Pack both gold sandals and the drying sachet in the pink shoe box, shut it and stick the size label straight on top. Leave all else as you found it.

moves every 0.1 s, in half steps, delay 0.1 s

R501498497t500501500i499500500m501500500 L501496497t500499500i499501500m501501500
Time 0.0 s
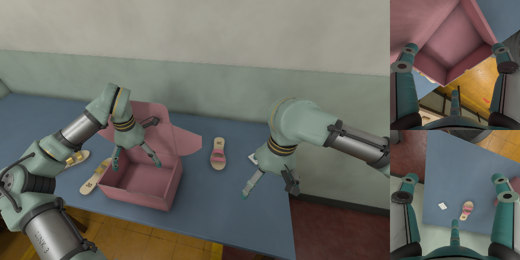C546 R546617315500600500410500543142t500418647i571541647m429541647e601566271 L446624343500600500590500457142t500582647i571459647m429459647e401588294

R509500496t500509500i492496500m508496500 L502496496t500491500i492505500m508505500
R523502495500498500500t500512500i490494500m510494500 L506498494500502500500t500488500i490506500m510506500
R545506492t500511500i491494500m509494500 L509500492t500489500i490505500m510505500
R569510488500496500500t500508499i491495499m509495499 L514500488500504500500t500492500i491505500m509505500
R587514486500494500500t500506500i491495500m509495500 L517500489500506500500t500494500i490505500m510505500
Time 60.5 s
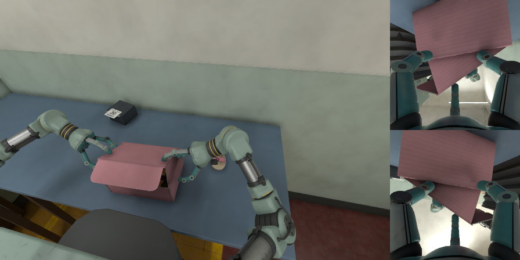C546 R477640344416553498482469407096t500447647i548528647m449530647e553644291 L409640356580553471514531594095t500555646i548472647m451472647e317615318

R502498499t500498500i499499500m502499500 L500498500t500508500i503498500m497498500
R511490498t500500501m504497500 L491488501t500518499i511494500m490494500
R522478497t500504500i494497499m506495500 L479476504t500524498i516491500m485491500
R539460505502500499500t500506500i493496499m508495500 L462452511497496507500t500524497i513493500
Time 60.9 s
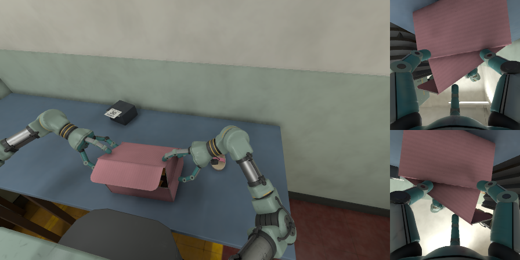C546 R478639344416554498482469407095t500445647i547527647m451529646e553644291 L408639356580553471514531594112t500566647i554469647m446469647e317615318

R551448516502500496500t500506499m507496500 L450428518495494515500t500501500i500500499m500500499
R554452546505498489500t500500501i501500500m502499500 L448410530491488530500t500494502i500500499m499500500
R546464577509498485500t500498500 L456400539485484543500
R525486601511496483500 L483398540484478551500t500497501i503498500
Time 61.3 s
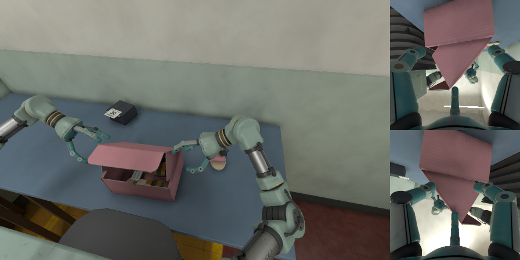C546 R486632350418557499482471406083t500450647i542524646m457525646e557636293 L399627360575561473505535593126t500574646i560465646m439465647e316609319

R504504608511496481500 L516402535484474556500
R481524606511496481500 L555406521487472556500
R466536601513496480500 L583410510490470557500
R451546592513496480500 L601416501493470555500
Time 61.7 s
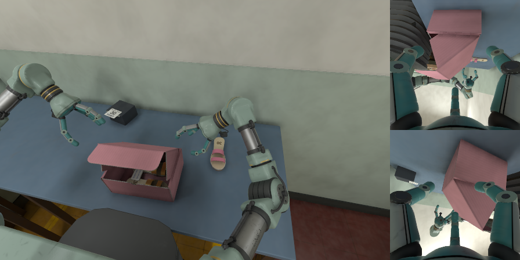C546 R487633369424566500482479404086t500448646i544525646m456525646e549626306 L402611367555580476478542588129t500572647i563464646m437464647e326595330

R437548579512496478500 L609422495495468554500
R421550562512496478500 L613434490497466554500
R407550544510496479500 L618444483499466553500
R395552530511496481500 L622458475503464553500
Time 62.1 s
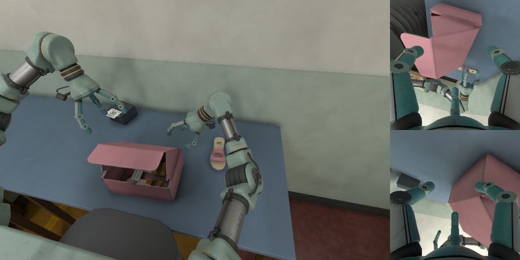C546 R476643383433575502483488402086t500448646i544525646m456525646e532624317 L420598367529594481448532579129t500572647i563464646m437464647e348577341

R391550519511496481500 L624468471504464550500
R399548506511496483500 L608486472505468544500
R416542495508496487500 L584502476506476534500
R441532486504498492500 L549508484503486519500
